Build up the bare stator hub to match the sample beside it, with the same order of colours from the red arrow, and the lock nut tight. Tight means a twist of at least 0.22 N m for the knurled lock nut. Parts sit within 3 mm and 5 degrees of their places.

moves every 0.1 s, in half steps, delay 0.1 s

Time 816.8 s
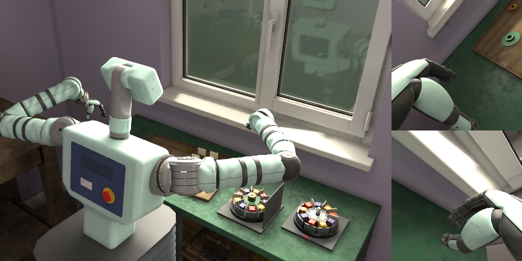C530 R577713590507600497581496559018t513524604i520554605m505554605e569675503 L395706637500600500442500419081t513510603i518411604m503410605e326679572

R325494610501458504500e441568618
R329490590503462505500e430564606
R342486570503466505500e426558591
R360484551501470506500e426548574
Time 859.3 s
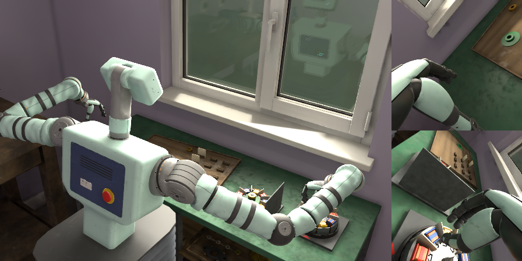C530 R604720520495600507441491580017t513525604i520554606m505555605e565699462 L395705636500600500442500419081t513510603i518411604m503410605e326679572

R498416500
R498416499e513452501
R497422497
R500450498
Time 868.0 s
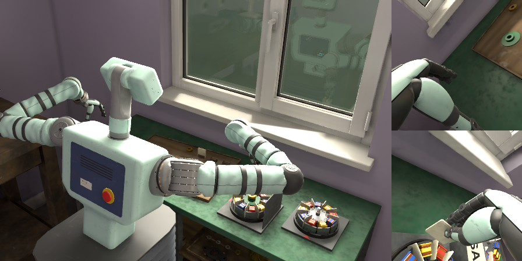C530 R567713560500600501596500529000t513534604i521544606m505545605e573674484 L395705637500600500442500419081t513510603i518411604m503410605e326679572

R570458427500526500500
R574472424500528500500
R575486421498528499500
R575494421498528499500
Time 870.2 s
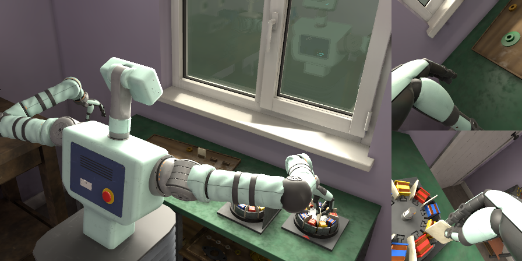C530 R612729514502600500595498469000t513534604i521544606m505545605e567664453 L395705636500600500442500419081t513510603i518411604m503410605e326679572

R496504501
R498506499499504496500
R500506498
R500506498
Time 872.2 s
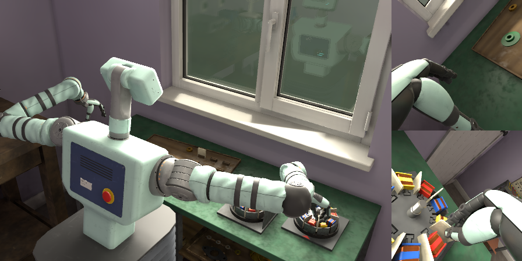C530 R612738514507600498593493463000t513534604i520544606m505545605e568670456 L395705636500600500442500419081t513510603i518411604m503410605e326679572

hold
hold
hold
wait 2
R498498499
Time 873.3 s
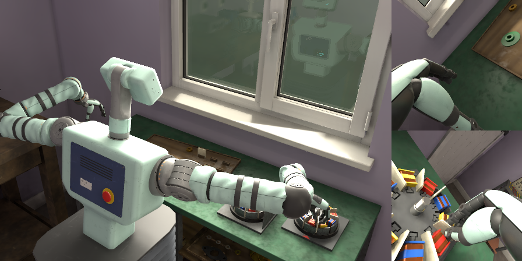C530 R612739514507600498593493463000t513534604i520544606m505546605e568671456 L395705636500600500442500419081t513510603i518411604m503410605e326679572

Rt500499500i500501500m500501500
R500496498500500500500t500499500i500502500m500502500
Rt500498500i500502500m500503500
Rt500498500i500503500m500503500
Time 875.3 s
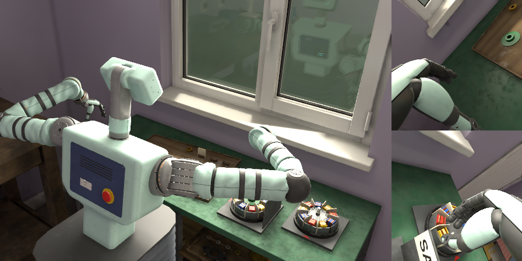C530 R584715549506600500600494503018t513524605i520555606m505555605e572672474 L395705636500600500442500419081t513510603i518411604m503410605e326679572

R435514578500472502500
R436532574500474502500
R439542571500474502500e488558567
R439542571500474502500
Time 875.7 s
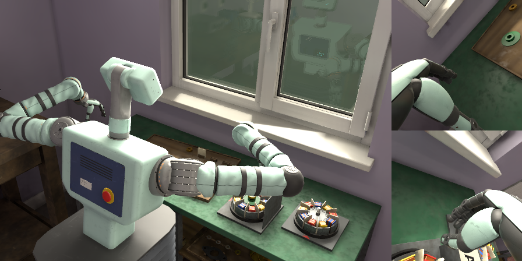C530 R570721566504600501597496523018t513524605i520555606m505555605e571681490 L395706637500600500442500419081t513510603i518411604m503410605e326679572

R438530573500474502500
R435512578500472502500
R433502580502472501500
R433498580502472501500
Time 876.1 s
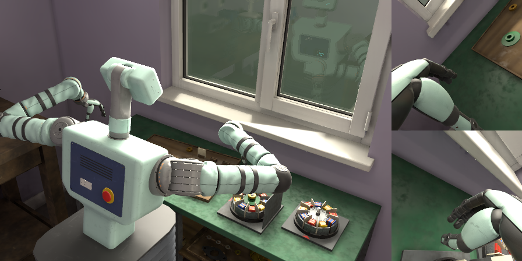C530 R556725584503600501591497542018t513524605i520555606m505555605e566688506 L395706637500600500442500419081t513510603i518411604m503410605e326679572

R433498579500472502500
R433498579500472502500
R433498580500472502500
R433496580502472501500
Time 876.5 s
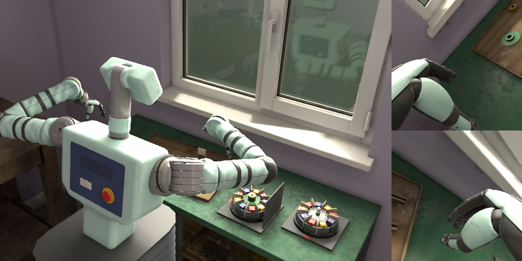C530 R541726602502600500580499561018t513524605i520555606m505555605e557690522 L395706637500600500442500419081t513510603i518411604m503410605e326679572

R433496580502470501500
R435496580502470501500
R435498580500472502500
R437498578500472502500
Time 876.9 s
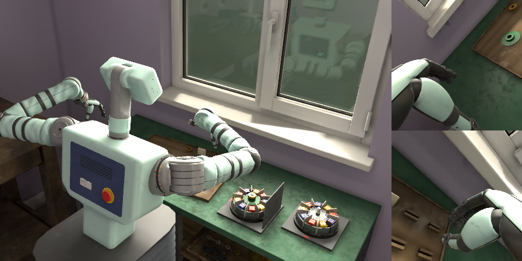C530 R526726620501600499565500576018t513524605i520555606m505555605e545690536 L395706637500600500442500419081t513510603i518411604m503410605e326679572

R441502570502474501500
R451506562502478501500
R462512547502484501500
R473518533502488501500
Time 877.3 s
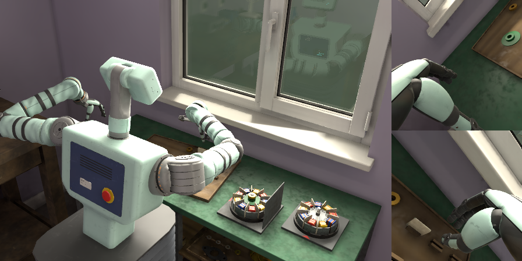C530 R514728634500600499551501586018t513524605i520555606m505555605e532688546 L395706637500600500442500419081t513510603i518411604m503410605e326679572

R486526520502492500500
R496528507
R500516500
R501504498502500501500
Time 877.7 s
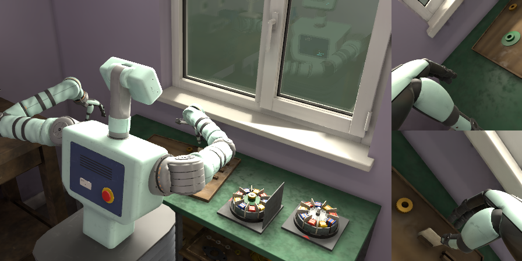C530 R512733638501600499548501588018t513524605i520555606m505555605e528690547 L395706637500600500442500419081t513510603i518411604m503410605e326679572

R501498498
hold
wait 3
R503496495
hold
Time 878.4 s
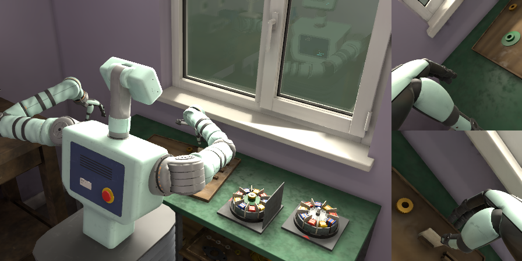C530 R512733638500600500548500588018t513524605i520555606m505555605e529690547 L395706637500600500442500419081t513510603i518411604m503410605e326679572

hold
hold
R505516495500498500500
R509534494
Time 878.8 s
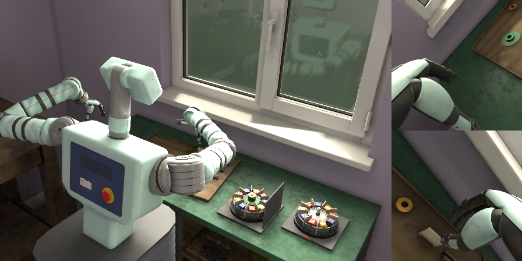C530 R512735637500600500547500588018t513524605i520555606m505555605e529691547 L395706637500600500442500419081t513510603i518411604m503410605e326679572

R507536494
R503528497t500503500i500497500m500497500
R500520498t500504499i500497499m500498499
R499512496t501509498i500495499m500496499
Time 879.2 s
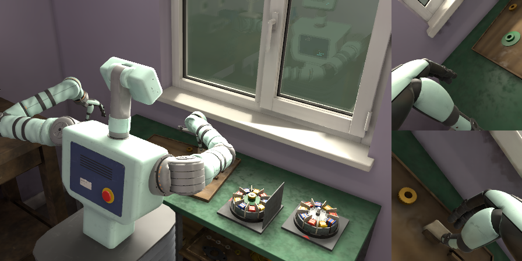C530 R513742637500600499547501588014t513526604i520553606m505553605e528694546 L395706637500600500442500419081t513510603i518411604m503410605e326679572

R499504496502498500500t500504500i500494500m500496500
hold
Rt499501501i500495500m500496501
Rt500503500i500494499m500496500
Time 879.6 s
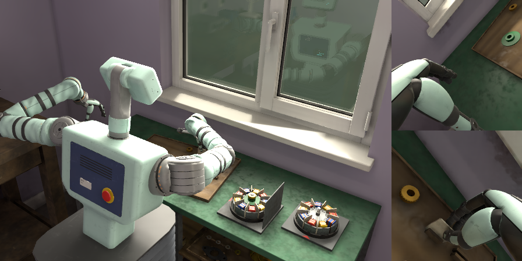C530 R513743637500600500546500589005t513530604i520547606m505549605e528695546 L395706637500600500442500419081t513510603i518411604m503410605e326679572

Rt500504500i500494500m500495500
Rt500505500m500495500
Rt500502499i500499499m500499499
Rt501508497i499496498m500498498
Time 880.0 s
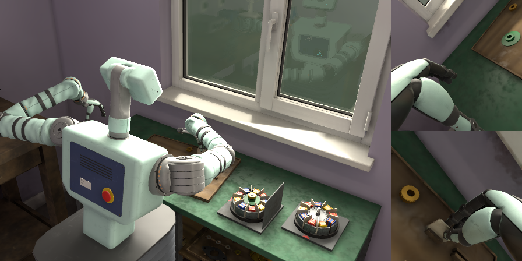C530 R513743637500600500546500589000t513531605i520544606m505545606e528695546 L395706637500600500442500419081t513510603i518411604m503410605e326679572

R501496496t502513495i498494497m500496497
R501482496t502515494i498493497m500495497
R500464498500502500500i498492496m500494497e503478505
R500442498
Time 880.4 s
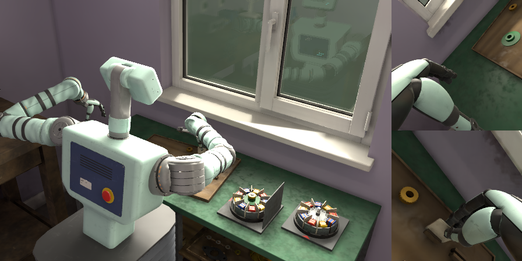C530 R513740637500600500547500588000t513534604i520544605m506545604e529693546 L395706637500600500442500419081t513510603i518411604m503410605e326679572

R502426493i498492497
R512424483500502500500
R527430468500504500500
R543444450500506500500
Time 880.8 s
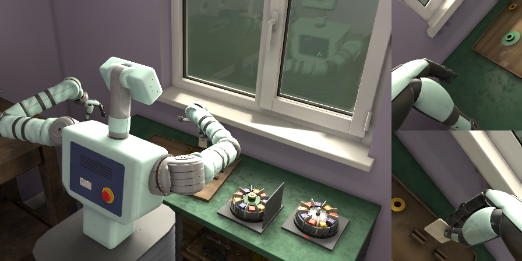C530 R516724634500600501548499588000t513534604i520544605m506545605e535687544 L395706637500600500442500419081t513510603i518411604m503410605e326679572

R556462435498510500500
R566480424498512500500e567500446
R571494420498512500500e567502438
R572498418498514500500
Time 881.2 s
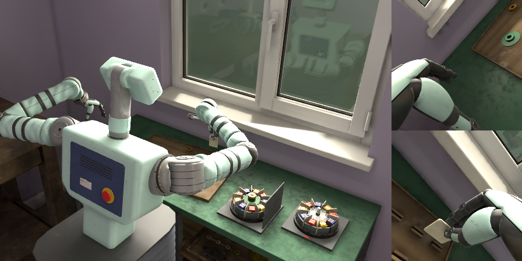C530 R529720619500600501555499583000t513534604i520544605m506545605e550687532 L395706637500600500442500419081t513510603i518411604m503410605e326679572

R572498416498514500500
R572498416498514500500
R572500416498514500500
R572500416498512500500
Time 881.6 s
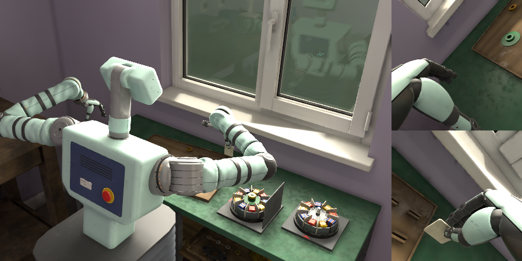C530 R545720601500600501563499577000t513534604i520544605m506545605e562688515 L395706637500600500442500419081t513510603i518411604m503410605e326679572

R572498416498512500500
R572498418498514500500
R572496418498514500500
R570486419498514500500
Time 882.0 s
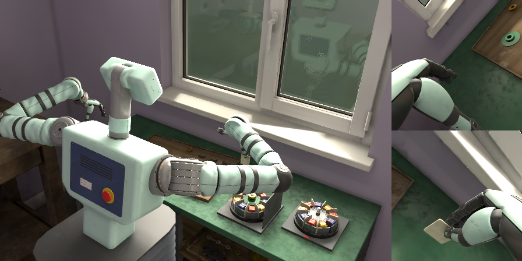C530 R560719584500600500570500571000t513534604i520544605m506545605e569685496 L395706637500600500442500419081t513510603i518411604m503410605e326679572

R568474419498512500500
R567460423500512500500
R564452426500512500500
R564452424498512499500
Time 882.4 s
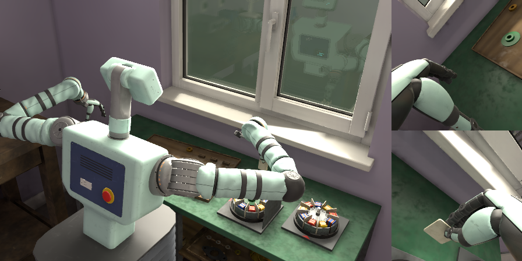C530 R575712567500600501577500564000t513534604i520544605m506545605e572677478 L395705636500600500442500419081t513510603i518411604m503410605e326679572

R566460424498512499500
R567476421500512500500
R570490419500514500500
R570500419498514500500
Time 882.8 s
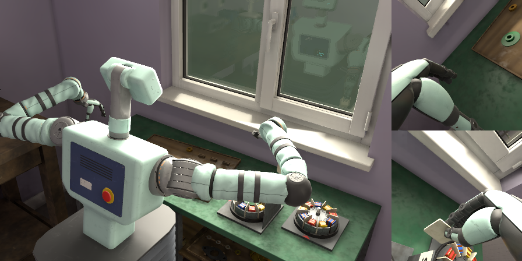C530 R590707550500600500582500557000t513534604i520544605m506545605e570667461 L395705636500600500442500419081t513510603i518411604m503410605e326679572

R568508419498512500500
R566524424500512500500
R564540426500512498500
R562546427500512498500
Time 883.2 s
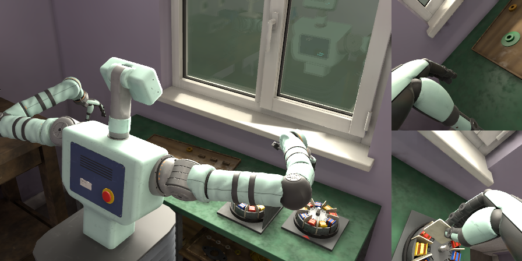C530 R605712534500600500587500549000t513534604i520544605m506545605e565659450 L395705636500600500442500419081t513510603i518411604m503410605e326679572

R561546429500512500500
R555534433500510500500
R550522438500510498500t503513495
R541522449500508498500
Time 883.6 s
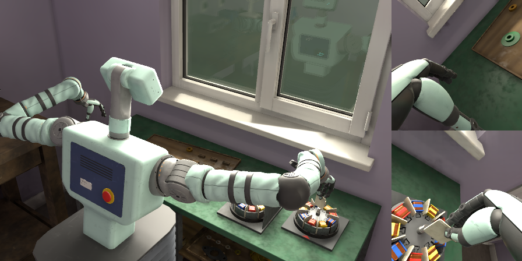C530 R618721519500600500591500542000t513534604i520544605m506545605e562655446 L395705636500600500442500419081t513510603i518411604m503410605e326679572

R530526464500506500500
R516532480
R502534493
R498520499
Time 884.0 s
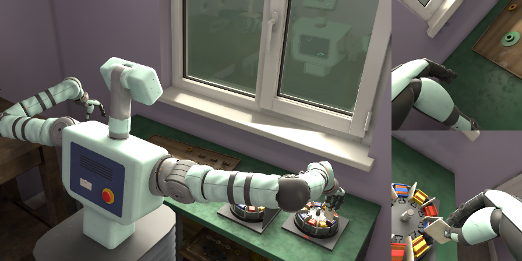C530 R622728514500600500592500540000t513534604i520544605m506545605e563658446 L395705636500600500442500419081t513510603i518411604m503410605e326679572

R498504499
hold
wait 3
R498498500
R496498501
